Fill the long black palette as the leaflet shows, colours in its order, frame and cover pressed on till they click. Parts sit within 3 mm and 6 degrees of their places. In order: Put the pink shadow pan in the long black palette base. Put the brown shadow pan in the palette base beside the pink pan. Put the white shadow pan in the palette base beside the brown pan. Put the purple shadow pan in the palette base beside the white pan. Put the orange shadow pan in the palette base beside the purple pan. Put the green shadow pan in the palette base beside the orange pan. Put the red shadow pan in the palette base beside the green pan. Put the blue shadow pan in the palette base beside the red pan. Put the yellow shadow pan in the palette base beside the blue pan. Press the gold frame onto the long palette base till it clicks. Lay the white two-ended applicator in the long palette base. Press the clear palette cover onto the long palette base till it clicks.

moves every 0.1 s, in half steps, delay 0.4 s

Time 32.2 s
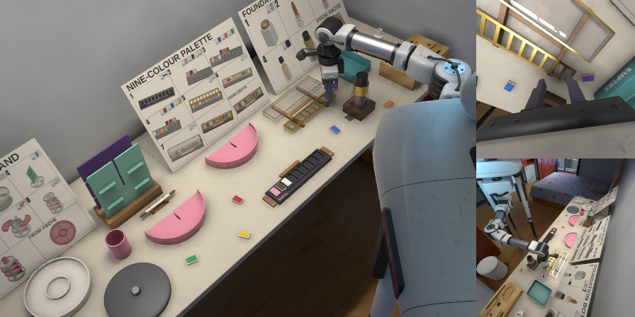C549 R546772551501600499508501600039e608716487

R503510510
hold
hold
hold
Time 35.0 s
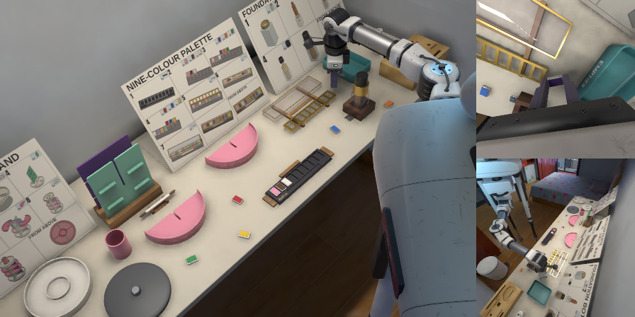C549 R549772558500600500511500599029e603716488

R449488390497468500500
R451498389497468500500
R451498389498468501500
R451500389498468501500
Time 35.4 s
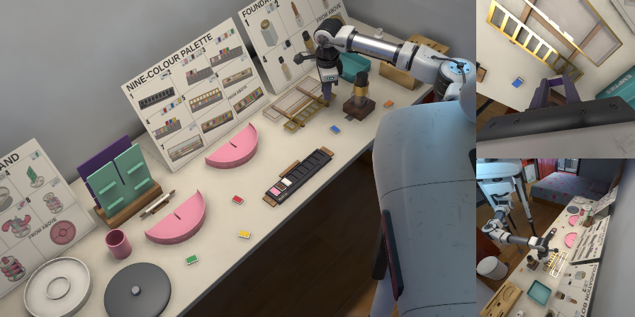C549 R538767535500600501487499599029e613714486

R449502390500468500500
R449506390499468498500
R449508390499468498500
R452510390498468501500
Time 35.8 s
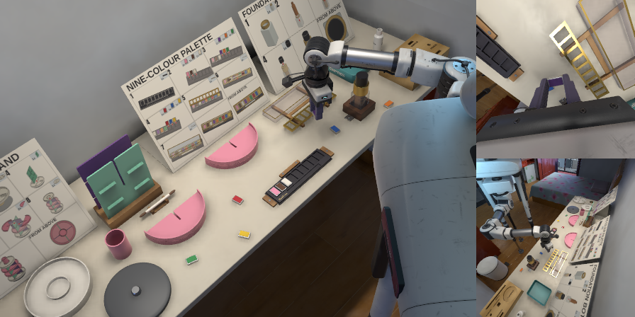C549 R530767515500600500468500595029e614714485

R452514390498470501500e459514507
R453520395498472501500e447518506
R456526402499476498500
R467530429500484500500
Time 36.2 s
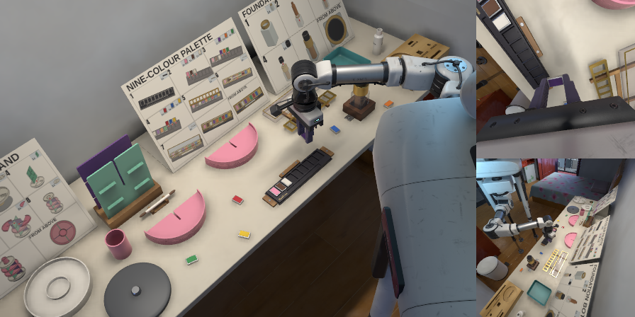C549 R518768490501600501445500583029e608714487

R481536456
R492528483
R498516494
hold
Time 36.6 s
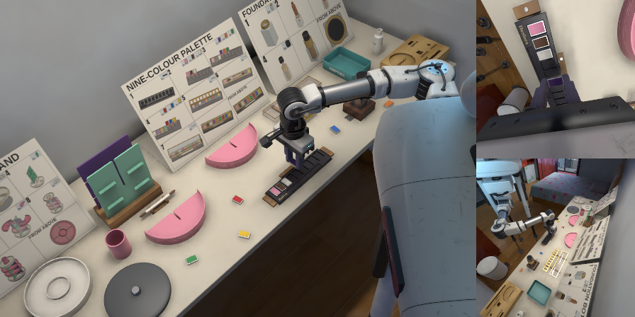C549 R510773471501600501432500573029e598717488

hold
hold
hold
hold
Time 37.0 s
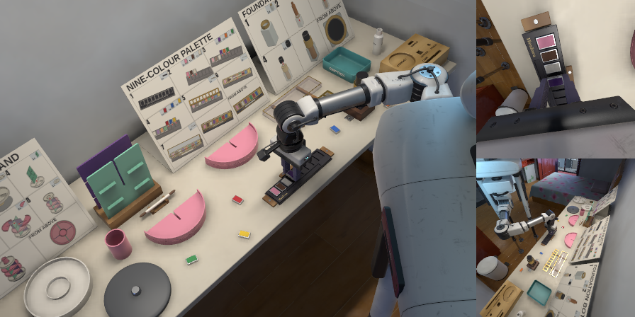C549 R509777469500600500432500573029e596719488

R500504500
R499510498
R499512498
R500510500
R500506500
R500506500
hold
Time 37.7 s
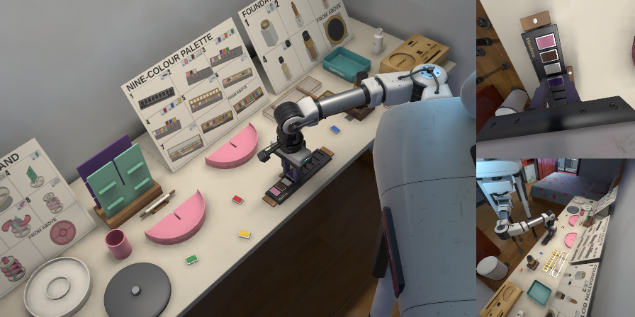C549 R509778469500600500432500573029e596719488

hold
hold
R500500500500500500510
hold
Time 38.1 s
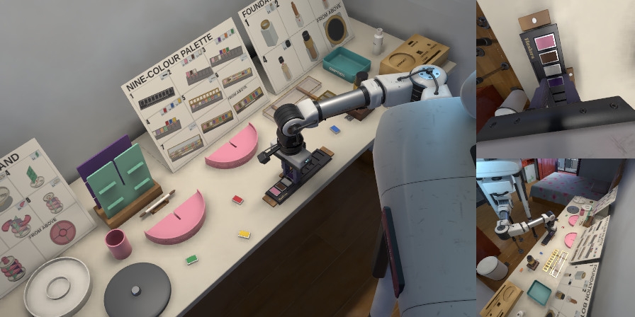C549 R509780469500600500432500573029e596720488

hold
hold
hold
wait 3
R500490500
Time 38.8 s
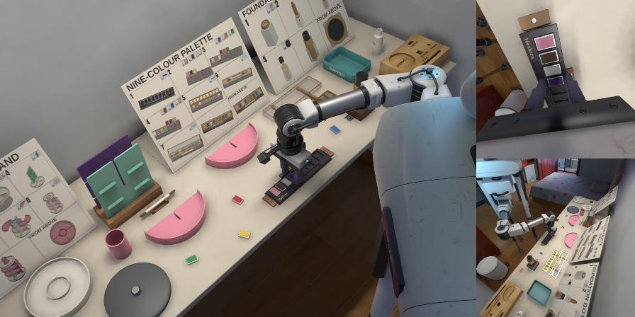C549 R509780469500600500432500573039e596720488

R502480503500502500500
R521470517500512500500
R543468535498524501500
R560472547498534501500
R567480549498538501500
R570488550498540501500
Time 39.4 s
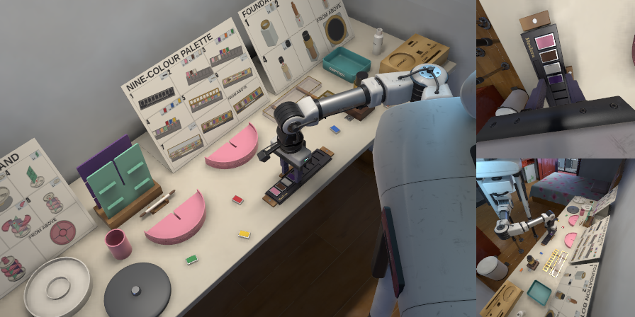C549 R510777470500600500434500575039e598718488

R571490551498540501500
R571490548498540501500
R571492548500540503500
R573494547501540502500e569508474
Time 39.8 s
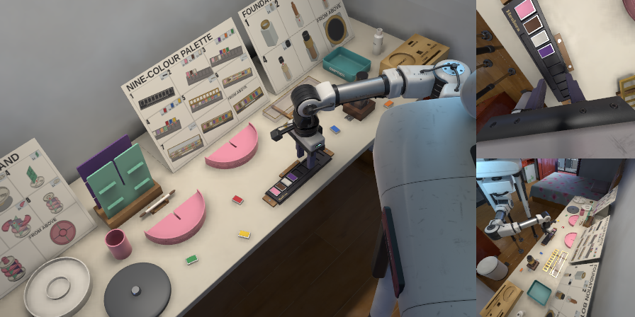C549 R523772480499600499455500589039e613716486

R572494550500538500500e568508470
R572496550498538501500e565500469
R572498550498540501500e558500470
R572498550501540502500
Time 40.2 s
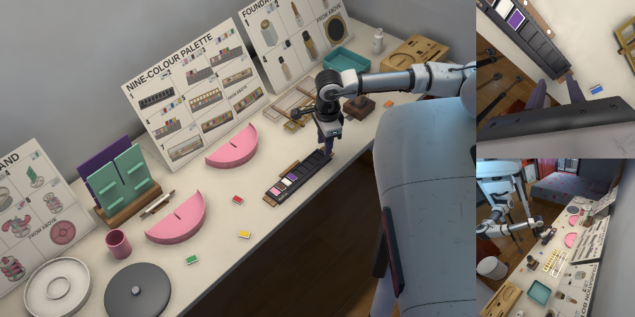C549 R536771488497600499478500598039e625716482

R570498550501540502500
R569498552501540502500
R568500554501540502500
R567500556501538502500
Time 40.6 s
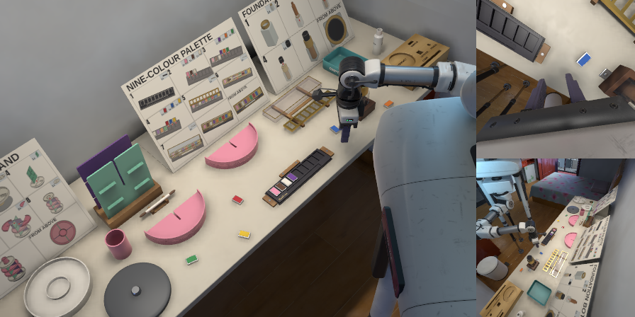C549 R550770498496600500506501600039e638717476

R567500556501538502500
R564498559501540502500
R563498560501540502500
R561500564500540500500
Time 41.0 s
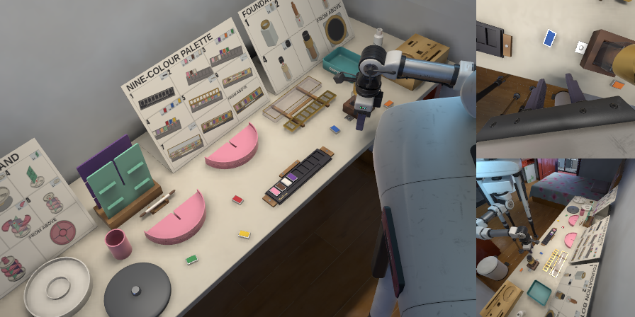C549 R564770509495600502533500594039e648717470

R559502568500538500500
R557510572503536500500
R551520572503532500500
R538532554503520500500
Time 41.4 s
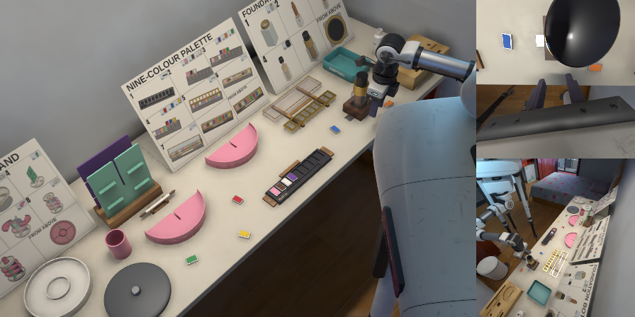C549 R579769522494600504561501579039e653717465

R520536532500508500500
R508528514
R501514504
hold
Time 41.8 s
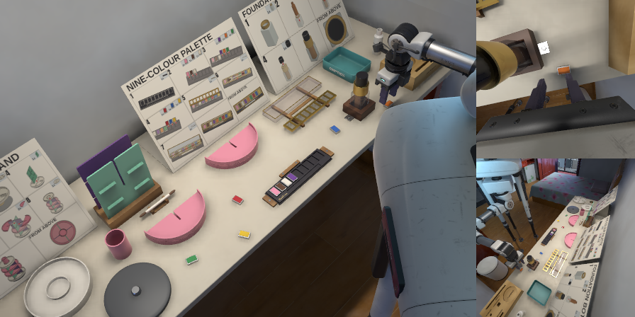C549 R588772535495600505576500565039e653717466

R499502498
hold
hold
hold
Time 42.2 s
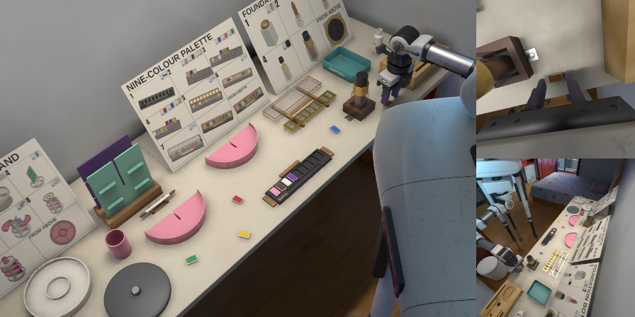C549 R590777538495600505577501564039e652720467

R502510499
R502520499
R502524499
R500518500
hold
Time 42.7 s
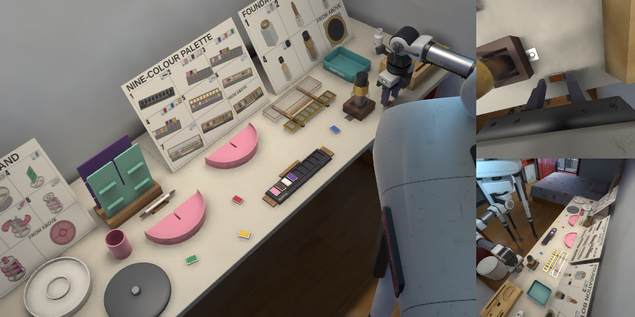C549 R590777537495600506577500564039e652720466

hold
hold
R500500500500500500485
hold
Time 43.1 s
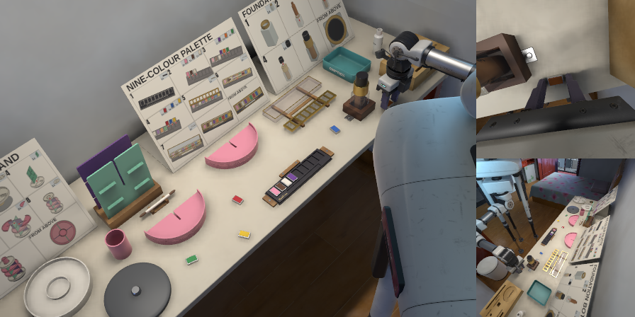C549 R590781537495600506577500564039e652722466

hold
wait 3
R500498500
R500490500500500500492
R498480497500498500500
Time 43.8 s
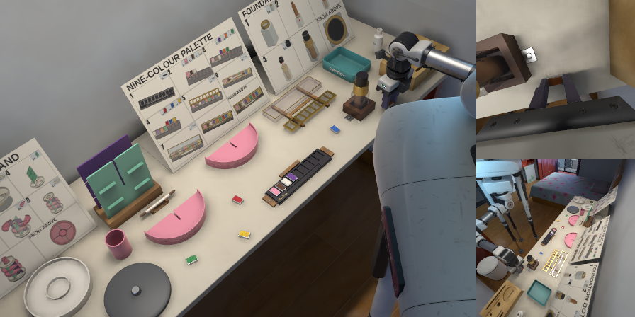C549 R590781537495600506577500564029e652722466

R488464481500490500500e506488495
R477454465500480500500e508486494
R465460446500470500500
R456474435500464500500
R451486432500462500500
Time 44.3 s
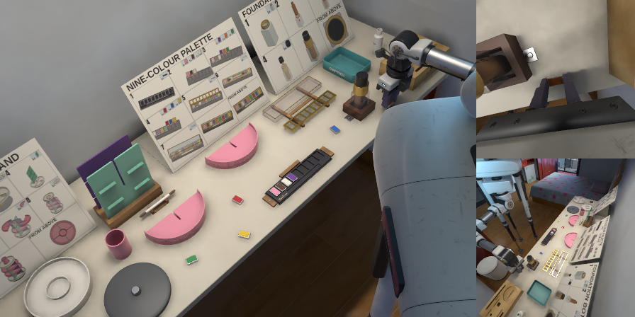C549 R590778537495600505576500565029e652720466

R450490433500460500500
R448490434498460501500
R446492435498460501500
R443492438500460500500
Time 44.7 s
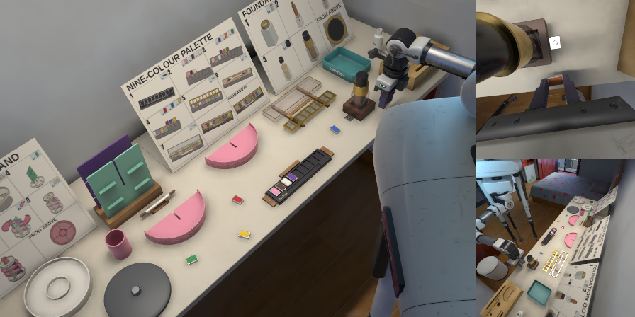C549 R584772527494600505563500578029e654718465

R443494441500460500500
R441496442499462498500
R441498445497462500500
R439498446498460501500
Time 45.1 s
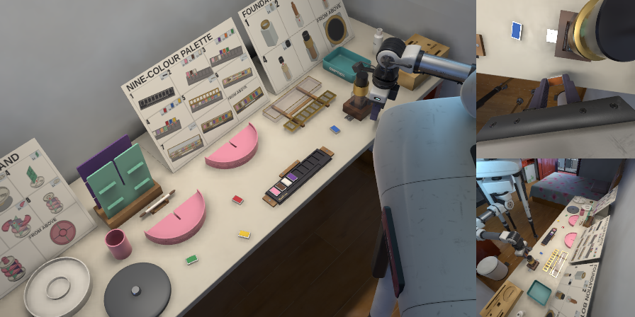C549 R573770514493600503539500592029e654718465

R438500447498460501500e463508527
R436502448500460500500e455508530
R433502451500462500500
R433502454500462500500
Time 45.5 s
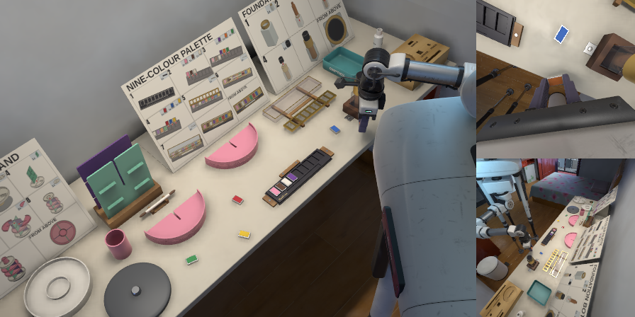C549 R560769501493600500509500600029e648717470

R433504454500460500500
R431508455500460500500
R428508457501460502500
R426510461498460501500
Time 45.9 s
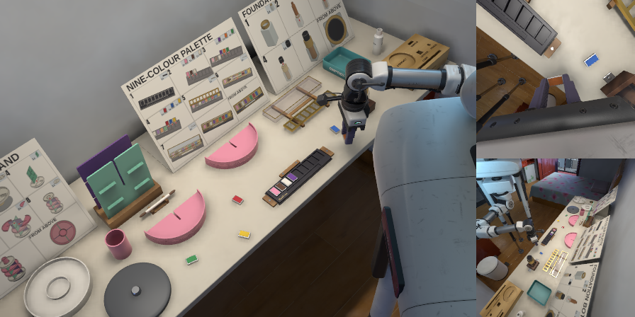C549 R549769492493600499485500599029e641718475

R425510463500462500500
R422514462500464500500
R422516465501466502500
R435522472500476500500
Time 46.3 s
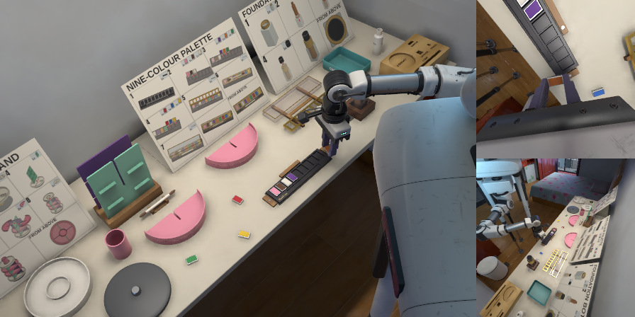C549 R535770483494600497458500591029e628718481

R455524482500488500500
R477520490
R492512496500498503500
hold
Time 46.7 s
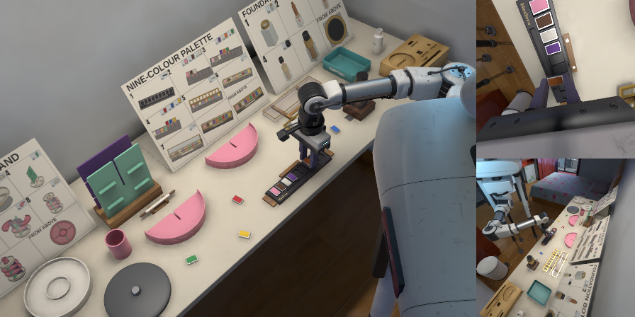C549 R519773475495600495436500577029e612719486

hold
hold
R500500500
R500504500
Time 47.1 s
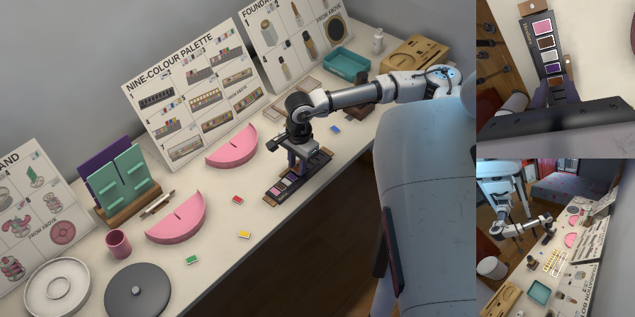C549 R513777473495600495432500573029e605720487

R500510500
R500512500
R500510500e500510500
R501508502e502512499
R503506500
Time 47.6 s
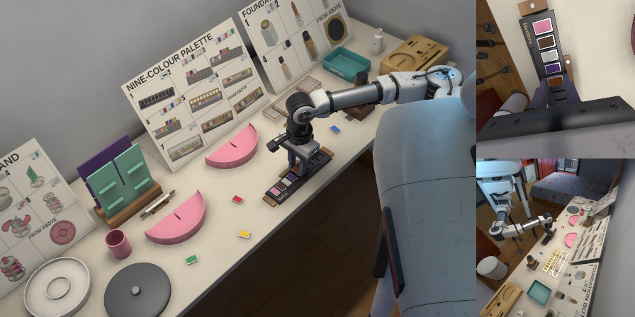C549 R513777473494600495431500573029e605721487

R500504500
hold
hold
hold
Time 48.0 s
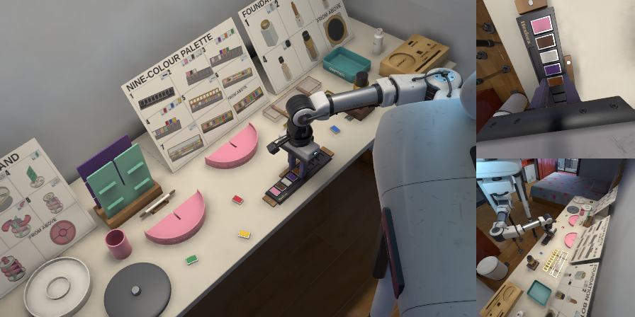C549 R513779473494600495431500573029e605723487

R500500500500500500510
hold
hold
hold
hold
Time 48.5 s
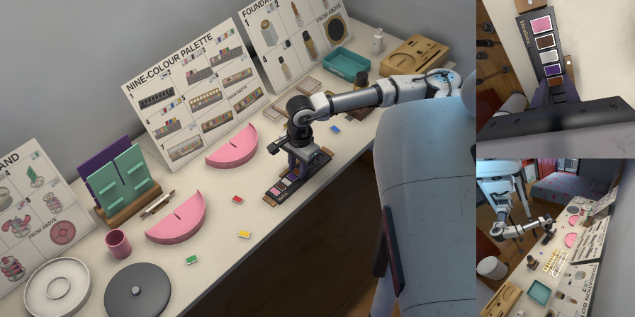C549 R513780473494600495431500573029e605723487

hold
R500490500
R498480497502498499500
R478468479502488499500
R455466459502478499500
R436470441502468499500e415490506
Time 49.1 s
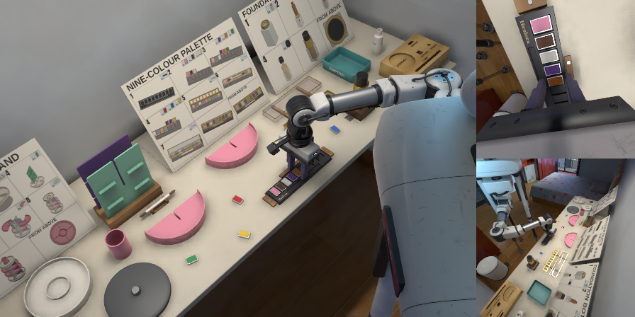C549 R513780473494600495431500573039e605723487

R427480433502462499500
R421486429502460499500
R420486431502460499500
R420492428502460499500
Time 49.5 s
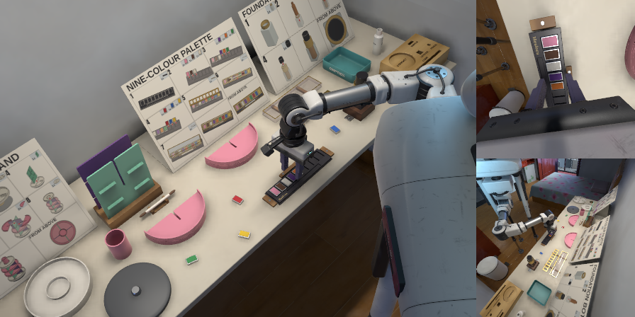C549 R507774468496600495424500565039e600720488

R420494428502460499500
R420496428503460500500
R420498428503460500500
R421500429503460500500
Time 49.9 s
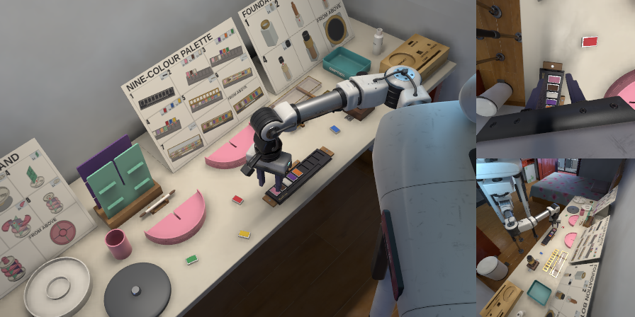C549 R491771453498600495409500542039e579718487

R421502429503460500500
R421506429501460502500
R420508428501460502500
R421510429501460502500
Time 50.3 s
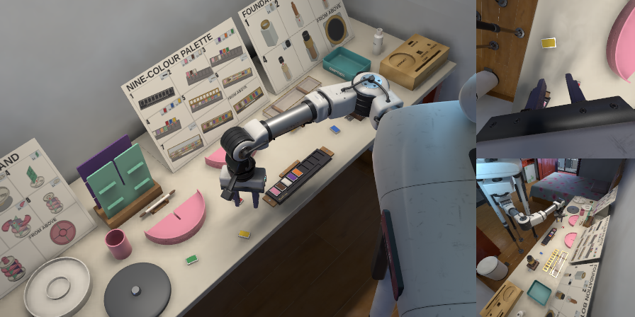C549 R475770439500600497401501515039e558716481

R421510429504462502500
R421512429504464502500
R424514433502466503500
R439518446501476502500
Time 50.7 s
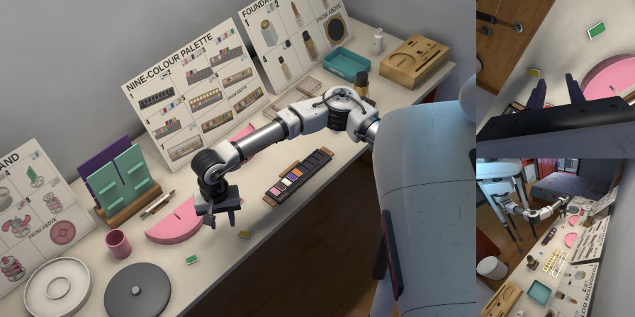C549 R457771423501600498402501483039e535716467

R459520464501488502500
R478516482
R492510496498498501500
R498504501
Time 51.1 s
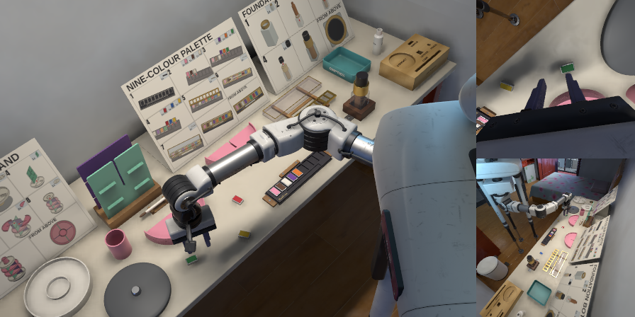C549 R442774410501600500408501461039e521717452

hold
hold
R500510500
R500520503501498502500
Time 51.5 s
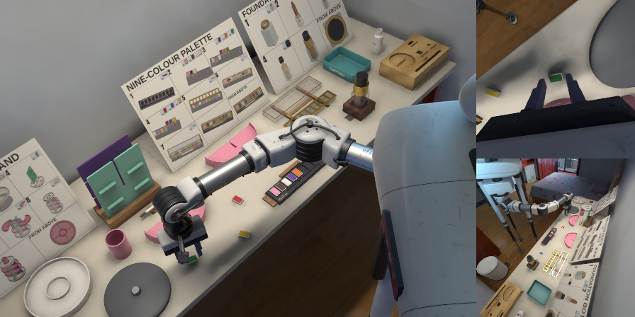C549 R439777407500600500409500459039e519718449

R500524503
R498520501
hold
hold
hold
